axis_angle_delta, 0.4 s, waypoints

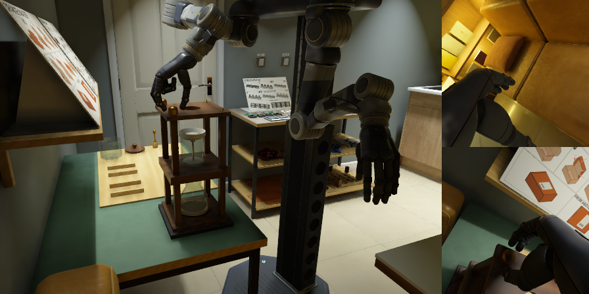R 524 98 391, 0 0 -100, 94 -35 0, 33, tips 15 23 124, 24 71 125, 7 71 125, -10 41 61, -22 40 55. L 223 481 237, 0 0 -100, -70 -72 0, 96, tips 15 12 123, 21 -106 124, 4 -106 125, -13 -107 122, -28 -104 102. Base. Camera 853 857 547, -51 -80 -32, -85 53 0

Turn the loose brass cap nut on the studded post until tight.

right position: 0.2 0.1 -0.1; rotation: 0.01 0.00 1.00 47.9; gripper: 3.3; thumb: 0.0 0.0 0.0; index: 0.0 0.0 0.0; middle: 0.0 0.1 0.0; ring: 0.0 0.0 0.4; little: 0.1 -0.1 0.4
left position: 0.0 0.0 0.0; rotation: -0.22 0.71 -0.67 0.5
base: 0.0 0.1 0.0
